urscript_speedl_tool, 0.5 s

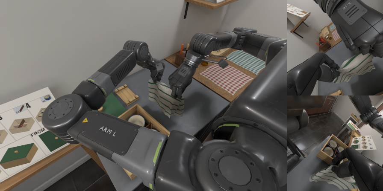R 150 460 401, 1 100 0, -74 0 -68, 0, tips 13 40 124, 24 52 125, 7 55 125, -10 43 56, -22 42 51. L 55 460 503, 0 100 0, -74 0 -68, 0, tips 17 -37 125, 24 -52 126, 6 -52 126, -10 -43 56, -22 -42 51. Base. Camera 692, -1 75 66, 100 2 0

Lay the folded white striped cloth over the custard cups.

speedl(in_tool([0.026, 0.179, 0.002, 0.00, 0.00, 0.00]), a=5) # right
rq_move(255) # right
set_thumb([0.000, 0.000, 0.000]) # right
set_index([0.000, 0.000, 0.000]) # right
set_middle([0.000, 0.000, 0.000]) # right
set_ring([0.000, 0.000, 0.000]) # right
set_little([0.000, 0.000, 0.000]) # right
speedl(in_tool([0.024, 0.180, 0.003, 0.01, 0.00, 0.00]), a=5) # left
rq_move(255) # left
set_thumb([0.000, 0.000, 0.000]) # left
set_index([0.000, 0.000, 0.000]) # left
set_middle([0.000, 0.000, 0.000]) # left
set_ring([0.000, 0.000, 0.000]) # left
set_little([0.000, 0.000, 0.000]) # left
set_base([0.000, 0.000, 0.000])
